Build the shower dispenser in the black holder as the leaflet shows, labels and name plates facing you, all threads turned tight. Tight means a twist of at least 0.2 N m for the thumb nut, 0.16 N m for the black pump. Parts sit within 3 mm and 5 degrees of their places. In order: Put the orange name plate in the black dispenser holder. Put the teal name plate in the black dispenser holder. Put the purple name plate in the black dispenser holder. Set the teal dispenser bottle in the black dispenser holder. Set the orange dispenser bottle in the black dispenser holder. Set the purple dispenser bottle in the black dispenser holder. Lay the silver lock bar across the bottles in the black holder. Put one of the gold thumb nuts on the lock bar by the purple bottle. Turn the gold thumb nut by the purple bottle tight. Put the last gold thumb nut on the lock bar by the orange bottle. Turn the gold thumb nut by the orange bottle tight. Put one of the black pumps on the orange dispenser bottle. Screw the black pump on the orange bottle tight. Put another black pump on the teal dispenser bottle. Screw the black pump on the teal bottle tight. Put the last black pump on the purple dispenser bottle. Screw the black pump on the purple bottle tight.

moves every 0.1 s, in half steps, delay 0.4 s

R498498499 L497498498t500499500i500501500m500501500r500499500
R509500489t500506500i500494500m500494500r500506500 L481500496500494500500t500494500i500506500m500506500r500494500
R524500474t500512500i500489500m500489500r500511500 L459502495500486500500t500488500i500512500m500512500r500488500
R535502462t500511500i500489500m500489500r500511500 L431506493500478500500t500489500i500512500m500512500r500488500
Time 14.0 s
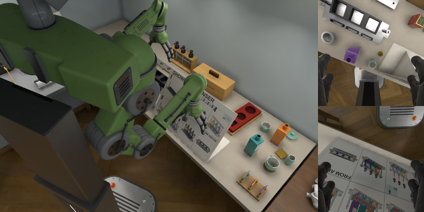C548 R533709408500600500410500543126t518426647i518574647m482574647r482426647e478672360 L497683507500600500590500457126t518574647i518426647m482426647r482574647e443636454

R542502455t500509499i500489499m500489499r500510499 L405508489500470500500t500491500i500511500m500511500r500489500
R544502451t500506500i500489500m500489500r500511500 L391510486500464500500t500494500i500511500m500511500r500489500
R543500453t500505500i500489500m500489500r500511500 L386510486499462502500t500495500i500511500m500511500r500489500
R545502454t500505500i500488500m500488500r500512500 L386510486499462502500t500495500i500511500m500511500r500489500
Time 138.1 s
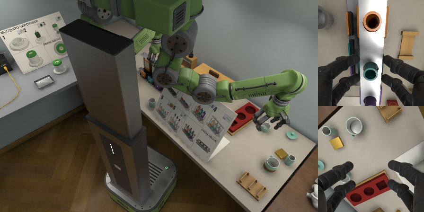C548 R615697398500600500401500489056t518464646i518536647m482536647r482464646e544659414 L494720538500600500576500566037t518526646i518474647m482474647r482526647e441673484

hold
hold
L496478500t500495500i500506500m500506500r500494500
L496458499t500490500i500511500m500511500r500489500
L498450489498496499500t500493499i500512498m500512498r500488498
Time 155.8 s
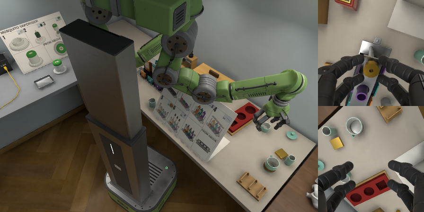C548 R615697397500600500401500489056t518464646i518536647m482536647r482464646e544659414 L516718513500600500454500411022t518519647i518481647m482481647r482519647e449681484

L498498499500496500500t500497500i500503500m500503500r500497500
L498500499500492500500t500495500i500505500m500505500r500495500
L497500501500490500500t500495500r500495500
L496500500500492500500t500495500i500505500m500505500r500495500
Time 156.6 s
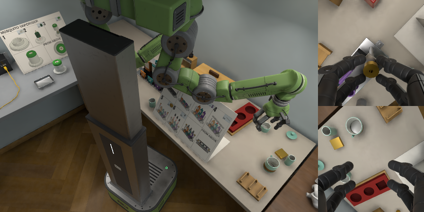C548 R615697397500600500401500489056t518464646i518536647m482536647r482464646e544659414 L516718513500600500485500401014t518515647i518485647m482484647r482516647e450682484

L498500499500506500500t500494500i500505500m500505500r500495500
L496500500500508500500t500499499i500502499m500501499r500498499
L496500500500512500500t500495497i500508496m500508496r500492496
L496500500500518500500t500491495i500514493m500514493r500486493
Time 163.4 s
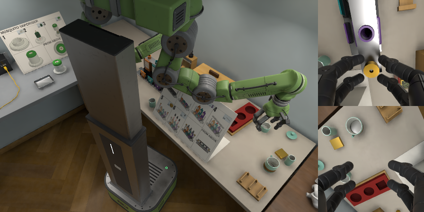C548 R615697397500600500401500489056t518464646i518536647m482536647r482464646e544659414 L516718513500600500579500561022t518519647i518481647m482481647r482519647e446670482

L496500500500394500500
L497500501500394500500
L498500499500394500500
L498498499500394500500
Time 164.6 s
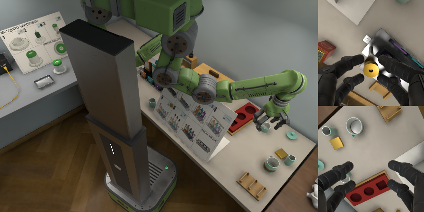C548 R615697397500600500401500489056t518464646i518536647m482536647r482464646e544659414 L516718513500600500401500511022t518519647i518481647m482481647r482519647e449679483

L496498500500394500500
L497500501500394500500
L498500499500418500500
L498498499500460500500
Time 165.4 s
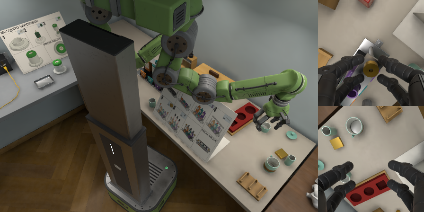C548 R615697397500600500401500489056t518464646i518536647m482536647r482464646e544659414 L516718513500600500477500403022t518519647i518481647m482481647r482519647e450683484

hold
L496500500501496498500t500495500i500505500m500505500r500495500
L496500500501492498500
L498498499500490500500t500495500i500506500m500505500r500495500
L498498499500490500500t500495500i500506500m500505500r500495500
L498500499500492500500t500495500i500506500m500505500r500495500
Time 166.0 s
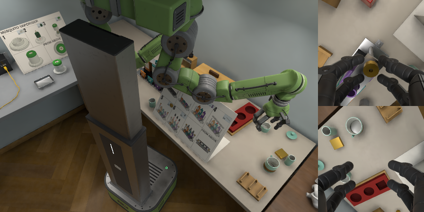C548 R615697397500600500401500489056t518464646i518536647m482536647r482464646e544659414 L516718513500600500478500402022t518519647i518481647m482481647r482519647e450683484

Lt500495500i500506500m500505500r500495500
Lt500495500i500506500m500506500r500495500
L496498500500504500500t500494500i500506500m500506500r500494500
L496498500500506500500m500501500r500494500
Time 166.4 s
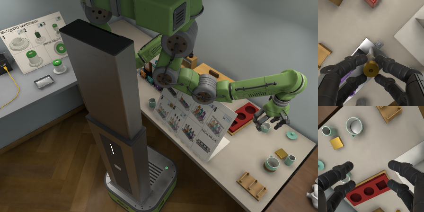C548 R615697397500600500401500489056t518464646i518536647m482536647r482464646e544659414 L516718513500600500485500401010t518513647i518487647m482486647r482514647e450683484

L496500499500508500500t500494497i500509496m500509496r500491496
L496500499500512500500t500490495i500514493m500514494r500487494
L496500500500516500500t500489495i500516492m500516493r500486493
L497498501500532500500t500489495i500517492m500516493r500485493
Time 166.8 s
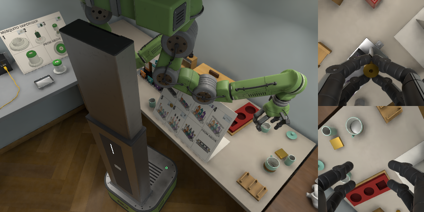C548 R615697397500600500401500489056t518464646i518536647m482536647r482464646e544659414 L516718513500600500486500401000t519508647i518493648m482491647r482509647e450683484

L498498499500550500500t499488495i500519491m500517492r500484492
L496498499501574498500t499489495i500517492m500515493r500485493
L496498499500596500500
L496498500500606500500t500490495i500516492m500514493r500486493
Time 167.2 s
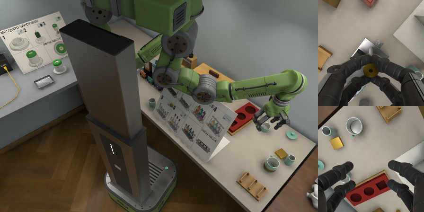C548 R615697397500600500401500489056t518464646i518536647m482536647r482464646e544659414 L516718513500600500477500403000t519505647i518494647m482494646r482506647e450683484

L496498499500606500500t499489494i500518491m500515492r500484492
L496498499500606500500t499488494i500520490m500517491r500483491
L496498500500608500500t499487493i500521489m500519490r500481490
L496498500501608498500i500522488
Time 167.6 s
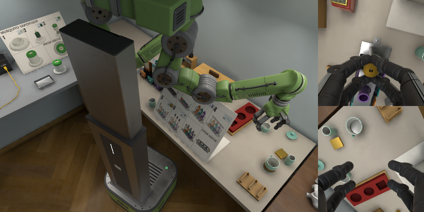C548 R615697397500600500401500489056t518464646i518536647m482536647r482464646e544659414 L516718513500600500432500427000t519505647i518494648m482495647r482506647e450682484

L496498499501606498500
L498498499500606500500t500487493m500520490r500480490
L496498500500608500500
L496498500500608500500
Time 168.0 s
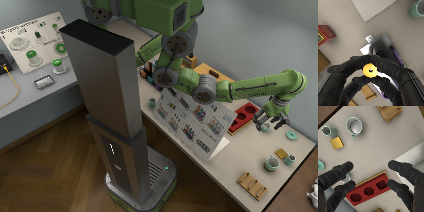C548 R615697398500600500401500489056t518464646i518536647m482536647r482464646e544659414 L516718513500600500400500498000t519504646i518494648m482495646r482506646e449680484

L496498499500608500500i500521489m500519490r500481490
L496498499502606501500r500482490
L496498500500608500500
L496498500500608500500
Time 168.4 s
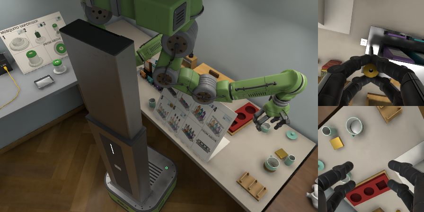C548 R615697398500600500401500489056t518464646i518536647m482536647r482464646e544659414 L516718513500600500429500570000t519504646i518494647m482495647r482505647e448678483

L496498500500608500500
L496498500501606498500
L496498500501606498500r500481490
L496498500500608500500
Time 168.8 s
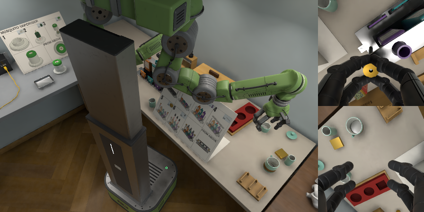C548 R615697397500600500401500489056t518464646i518536647m482536647r482464646e544659414 L516718513500600500500500600000t519504646i518494647m482495647r482505647e448675483

L496498500500608500500
L497498501501608498500
L496498500501608498500
L496498500502606501500
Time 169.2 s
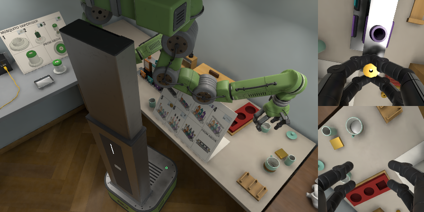C548 R615697397500600500401500489056t518464646i518536647m482536647r482464646e544659414 L516718513500600500571500570000t519504646i518494647m482495647r482506647e447672483

L497498501502606501500t499489494m500518490r500482490
L498498499500608500500m500519490r500481490
L498498499498608499500t499489495i500521489
L498498499498608499500t499489494m500520489r500480489
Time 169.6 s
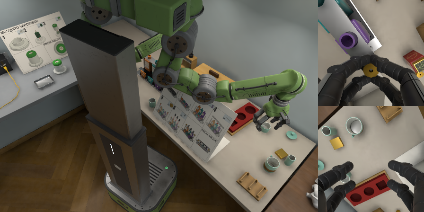C548 R615697397500600500401500489056t518464646i518536647m482536647r482464646e544659414 L516718513500600500600500497000t519503646i518495647m482495647r482506647e446669482

L496498500501606498500t499490495i500520489m500519490r500481490
L496498499501606498500t499492496i500518491m500516492r500483492
L496498499500600500500t499491496i500518490m500517491r500483491
L496498499500564500500
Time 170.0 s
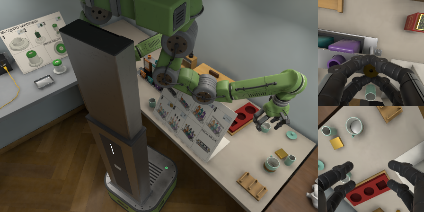C548 R615697398500600500401500489056t518464646i518536647m482536647r482464646e544659414 L516718513499600500568500427000t519502645i518495647m482495647r482506647e446666482

L496498500500524500500t499492496i500517491m500516492r500484492
Lt499493497i500515492m500514493r500485493
Lr500486493
hold
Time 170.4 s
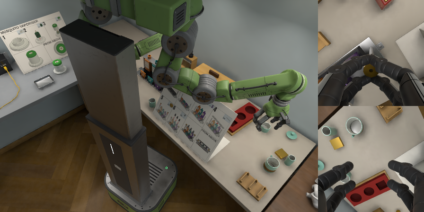C548 R615697397500600500401500489056t518464646i518536647m482536647r482464646e544659414 L516718513500600500497500400000t519502645i518495647m482495647r482506647e445663482

L496498499500502500500t499499498i500508495m500508495r500492495
L496498499500506500500t499510500i500496499m500495499r500504499
L496498499500506500500t499516501i500487500m500487500r500512500
L496496499500504500500t499518502i500485501m500487501r500512501
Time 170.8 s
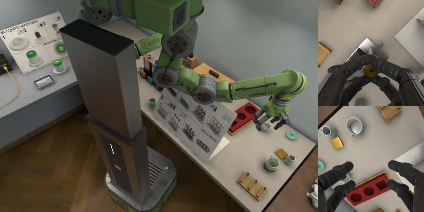C548 R615697397500600500401500489056t518464646i518536647m482536647r482464646e544659414 L516718513500600500486500401000t519501646i518495647m482495647r482506647e445662482

Lt500514501i500485501m500489501r500512501
L496500499501496498500t500505500i500494500m500495500r500505500
L497500501501488498500t500499500
L497500501500478500500t500498500i500501500
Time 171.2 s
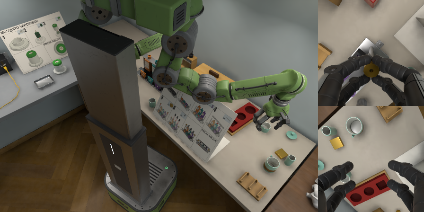C548 R615697398500600500401500489056t518464646i518536647m482536647r482464646e544659414 L516718513500600500483500401008t518513646i518489646m482488646r482512646e446662482

L500498500500460500500
L498498499500440500500
L496500499500418500500
L498498499500402500500
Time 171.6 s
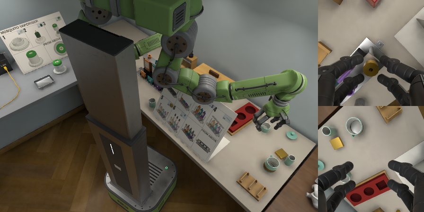C548 R615697397500600500401500489056t518464646i518536647m482536647r482464646e544659414 L516718513500600500488500401024t518520647i518480646m482481646r482519647e445662482

L498500499500396500500
L498500499501396498500
L496500500501394498500
L496498500500394500500
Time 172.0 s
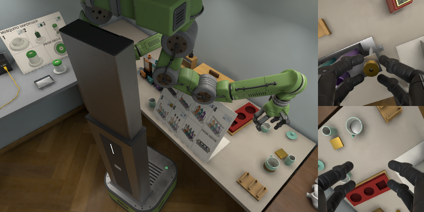C548 R615697397500600500401500489056t518464646i518536647m482536647r482464646e544659414 L516718513500600500538500407023t518519647i518481647m482481646r482519647e446664482

L498498499500394500500
L498500499500394500500
L498500499500394500500
L498500499500394500500
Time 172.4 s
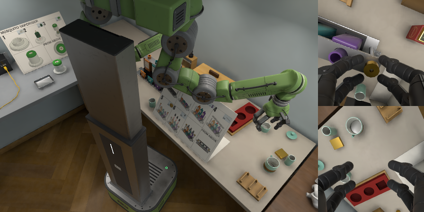C548 R615697397500600500401500489056t518464646i518536647m482536647r482464646e544659414 L516718513500600500592500461023t518519647i518481647m482481646r482519647e446668482

L498500499500394500500
L496500499500394500500
L496498499500394500500
L498498499500394500500
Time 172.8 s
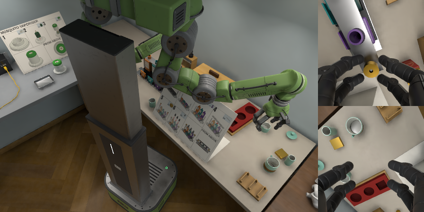C548 R615697397500600500401500489056t518464646i518536647m482536647r482464646e544659414 L516718513500600500592500538023t518519647i518481647m482481646r482519647e447671482

L498500499500394500500
L497500501500394500500
L497500501500394500500
L498498499500394500500
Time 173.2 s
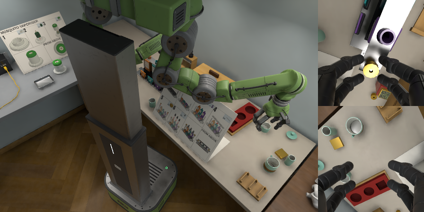C548 R615697397500600500401500489056t518464646i518536647m482536647r482464646e544659414 L516718513500600500538500592023t518519647i518481647m482481646r482519647e447674483

L498498499501394498500
L496500499501394498500
L496500499500394500500
L497500501500394500500
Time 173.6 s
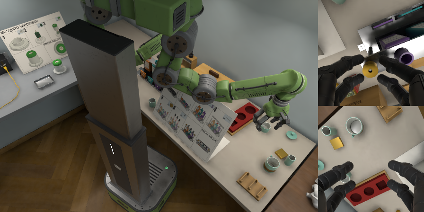C548 R615697397500600500401500489056t518464646i518536647m482536647r482464646e544659414 L516718513500600500461500592023t518519647i518481647m482481646r482519647e448677483

L498500499500396500500
L498498499498396499500e504504501
L498498499498394499500
L496500499501394498500e500500500
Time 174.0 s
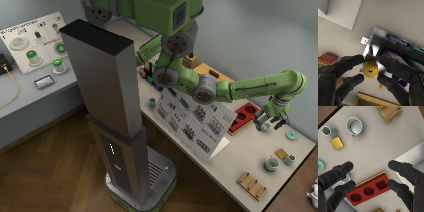C548 R615697397500600500401500489056t518464646i518536647m482536647r482464646e544659414 L516718513500600501407500537023t518519647i518481647m482481646r482519647e449679483

L496500500500394500500
L496498500500394500500
L498498499500392500500
L498500499500402500500
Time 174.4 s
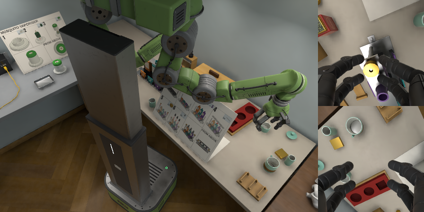C548 R615697397500600500401500489056t518464646i518536647m482536647r482464646e544659414 L516718513500600500408500461023t518519647i518481647m482481646r482519647e449681484

L498500499500438500500
hold
hold
L496498499501500498500
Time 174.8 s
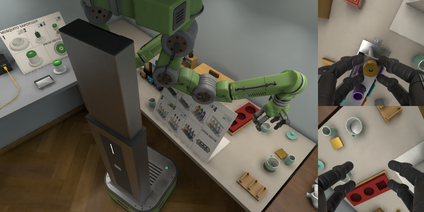C548 R615697397500600500401500489056t518464646i518536647m482536647r482464646e544659414 L516718513500600500463500407023t518519647i518481647m482481646r482519647e450682484

hold
L498500499500500500500
hold
hold
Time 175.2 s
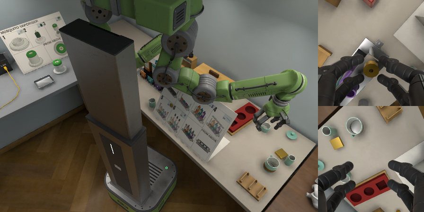C548 R615697397500600500401500489056t518464646i518536647m482536647r482464646e544659414 L516718513500600500480500402023t518519647i518481647m482481646r482519647e450682484

L496498500500496500500t500497500i500503500m500502500r500497500
L496498500500492500500t500495500i500505500m500504500r500495500
L496500499500490500500i500505500m500504500
L498500499500492500500t500495500i500505500m500504500r500495500
